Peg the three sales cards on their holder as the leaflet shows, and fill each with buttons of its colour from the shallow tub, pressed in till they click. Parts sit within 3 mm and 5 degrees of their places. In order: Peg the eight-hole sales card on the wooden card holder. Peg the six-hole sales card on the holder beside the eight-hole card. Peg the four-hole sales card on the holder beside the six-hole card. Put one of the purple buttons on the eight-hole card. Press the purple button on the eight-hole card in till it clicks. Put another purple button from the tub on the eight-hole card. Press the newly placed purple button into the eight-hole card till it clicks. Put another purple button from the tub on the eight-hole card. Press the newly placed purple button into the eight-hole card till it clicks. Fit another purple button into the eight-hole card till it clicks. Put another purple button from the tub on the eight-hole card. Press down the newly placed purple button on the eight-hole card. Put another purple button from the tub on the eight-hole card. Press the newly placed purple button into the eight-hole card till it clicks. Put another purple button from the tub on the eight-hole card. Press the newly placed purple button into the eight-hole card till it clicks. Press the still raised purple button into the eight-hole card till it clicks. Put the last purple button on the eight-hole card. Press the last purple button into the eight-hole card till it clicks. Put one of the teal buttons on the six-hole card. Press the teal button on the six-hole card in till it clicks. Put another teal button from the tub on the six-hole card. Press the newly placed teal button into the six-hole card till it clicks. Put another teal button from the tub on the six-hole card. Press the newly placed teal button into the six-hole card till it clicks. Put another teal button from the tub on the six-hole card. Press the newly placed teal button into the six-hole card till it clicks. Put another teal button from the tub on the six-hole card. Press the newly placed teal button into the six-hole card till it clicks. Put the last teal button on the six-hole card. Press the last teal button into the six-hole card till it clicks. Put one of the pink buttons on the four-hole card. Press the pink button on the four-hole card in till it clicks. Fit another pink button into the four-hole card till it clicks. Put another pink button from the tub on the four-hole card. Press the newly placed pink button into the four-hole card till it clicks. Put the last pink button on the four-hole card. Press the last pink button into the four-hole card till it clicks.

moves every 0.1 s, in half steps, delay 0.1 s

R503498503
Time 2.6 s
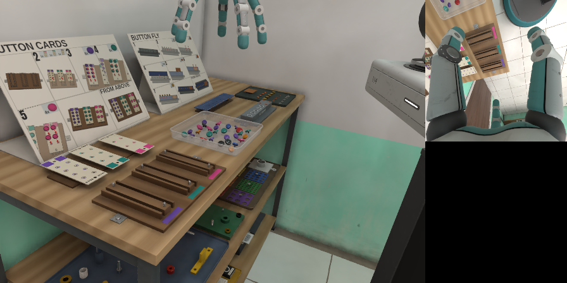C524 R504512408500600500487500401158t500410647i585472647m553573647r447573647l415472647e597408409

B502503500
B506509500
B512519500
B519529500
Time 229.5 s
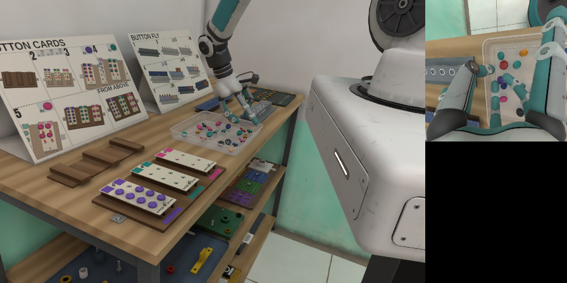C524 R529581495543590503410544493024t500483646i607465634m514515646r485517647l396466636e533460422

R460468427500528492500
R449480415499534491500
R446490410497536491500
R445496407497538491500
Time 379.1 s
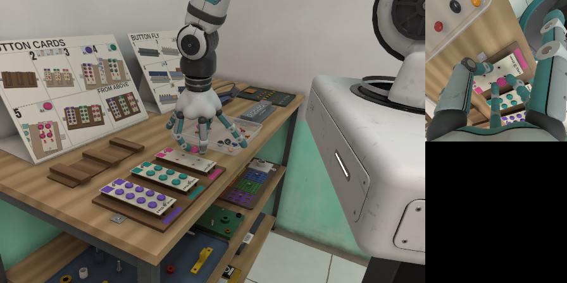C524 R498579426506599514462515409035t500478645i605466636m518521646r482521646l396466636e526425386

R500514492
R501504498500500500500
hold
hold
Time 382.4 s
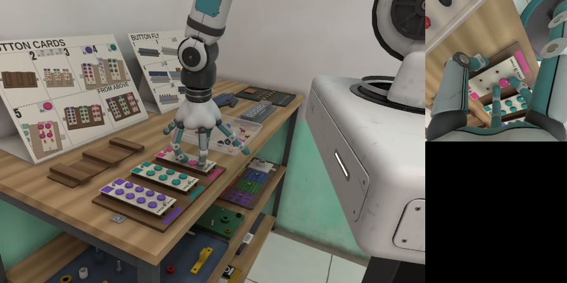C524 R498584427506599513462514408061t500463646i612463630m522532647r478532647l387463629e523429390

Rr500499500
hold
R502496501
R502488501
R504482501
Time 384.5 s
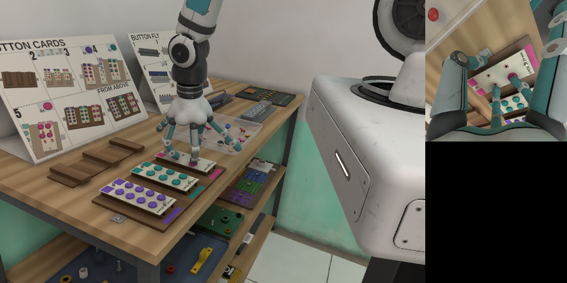C524 R493584429506599512462513408062t500461646i612463630m523532646r477532646l387463629e521430390

R520478571507500498500t500504500m498497500r502496500
R526482590509500497500m496495499
R527488601509500497500t500504500m496494499r503496500
R527490601509500497500t500504500r503496500
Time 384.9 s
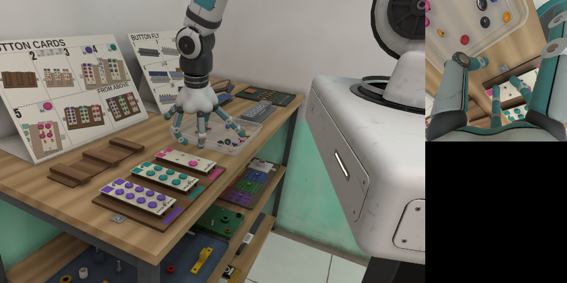C524 R498580446507598517463518409056t500465646i612463630m521529647r479529646l387463629e525430394

R527494601509500497500t500504500m497496500r503496500
R527496601509500497500t500500501m500499500r500499500
R527498601509500497500t500507498i498501501m496494498r504495498l502501502
R528498599509500497500t500501500i501500500m500499500r501499500l500501500
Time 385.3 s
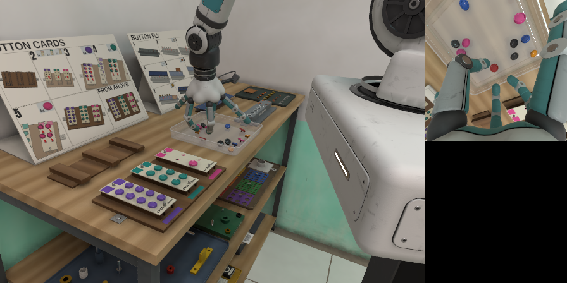C524 R503579468509597522463524410048t500468647i612463630m519525646r481526646l387463629e529435402

R528502599509500497500t500506498i500501500m497497499r503496499l501500501
R527506596511500497500t500512495i497501503m494492496r506491496l504501503
R524510585509500497500t500501500i501500499m499500500r500499500l499500500
R520512571509500497500t500496502m502502501r498502501l499500499
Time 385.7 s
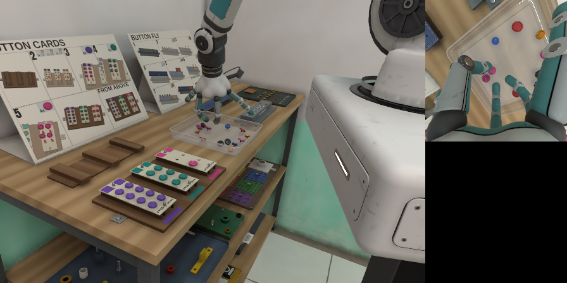C524 R508581489512595528464531412032t500477643i611464631m514520644r485520644l390464631e531443411

R514514548m504505503
R508514528
R505508510
R502502501
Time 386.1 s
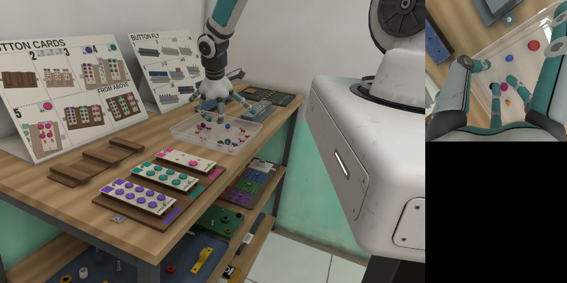C524 R511584499513594531464534413043t500471646i613464629m517524647r482524646l388464629e532450417

R501498498
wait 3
R501498496
hold
R501496496
hold
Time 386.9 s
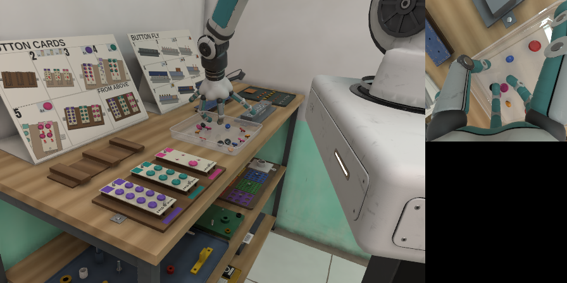C524 R511584499513594531464534413043t500470647i613464629m517524647r482524646l388464629e532450416

hold
R501498498
R501506498
R499518496
R499524496
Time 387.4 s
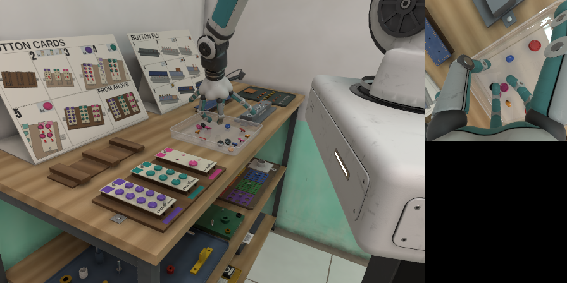C524 R511585499513594531464534413043t500470647i613464629m517524647r482524646l388464629e532451417

R501518498
R501508496
R501502490
R501500484
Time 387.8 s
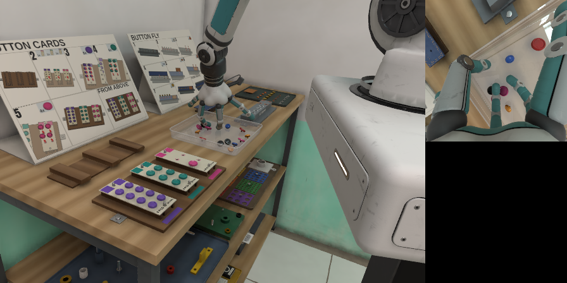C524 R510589499513594531464534413043t500470647i613464629m517524647r482524646l388464629e531453418

R499498483
R499498483
R499498483r500501501
R499498483
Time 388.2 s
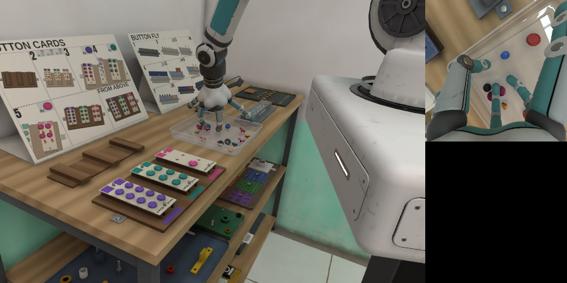C524 R510589495513594531464534413043t500470647i613464629m517524647r482523646l388464629e531452417

R499498483
R502496488
R503494499
R503484503
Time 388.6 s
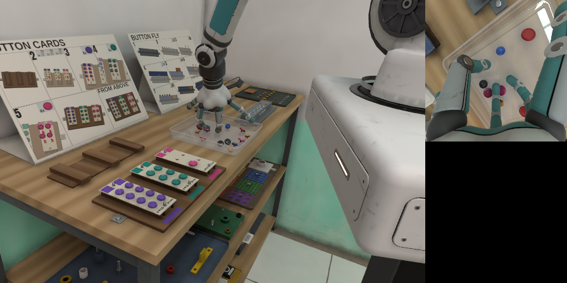C524 R510589493513594531464534413044t500470647i613464629m517524647r482524647l388464629e530451416

R502468501
R501464498
R501478498
hold
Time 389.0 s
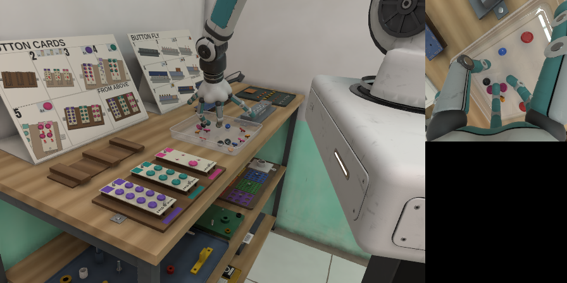C524 R510584493513594531464534413044t500470647i613464629m517524647r482524647l388464629e531447414

hold
hold
R492498498497486501500t500497500m502503500r498502500
R484500497493472502500t500493500m504506500r496505500
